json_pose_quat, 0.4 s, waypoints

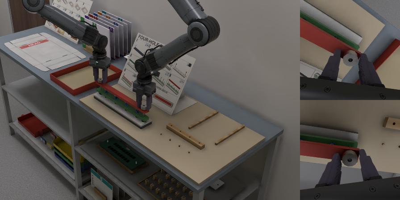R 34 -240 128, 0 0 -100, 34 -94 0, 39. L 30 90 128, 0 0 -100, -38 93 0, 39. Base. Camera -1023 -1422 1145, 58 62 -53, 74 -67 2
{"right": {"position": [0.034, -0.240, 0.128], "rotation": [0.002, 0.985, 0.175, 0.001], "gripper": 0.039}, "left": {"position": [0.030, 0.090, 0.128], "rotation": [0.000, 0.191, -0.982, -0.001], "gripper": 0.039}, "base": [0.000, 0.000, 0.000]}

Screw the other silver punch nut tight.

{"right": {"position": [0.035, -0.239, 0.128], "rotation": [0.002, 0.985, 0.173, 0.001], "gripper": 0.000}, "left": {"rotation": [0.000, 0.187, -0.982, 0.000], "gripper": 0.000}, "base": [0.000, 0.000, 0.001]}
